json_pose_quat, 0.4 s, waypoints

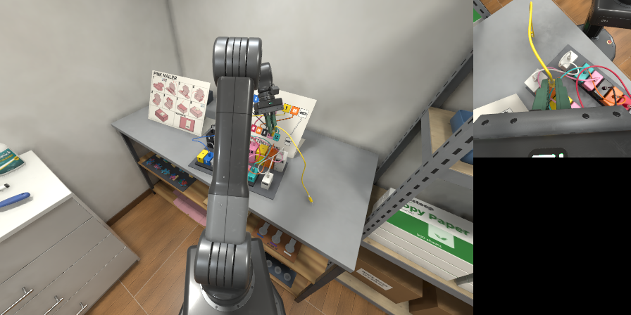R 519 -233 217, -57 -14 -81, -24 97 0, 10. Base. Head -7 44. Camera -86 -11 672, 71 -8 -70, -12 -99 0
{"arm": {"position": [0.519, -0.233, 0.217], "rotation": [0.304, 0.117, -0.945, 0.036], "gripper": 0.010}, "base": [0.000, 0.000, 0.000], "head": [-0.120, 0.774]}

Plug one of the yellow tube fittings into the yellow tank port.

{"arm": {"position": [0.573, -0.208, 0.146], "rotation": [0.332, 0.096, -0.937, 0.048], "gripper": 0.000}}
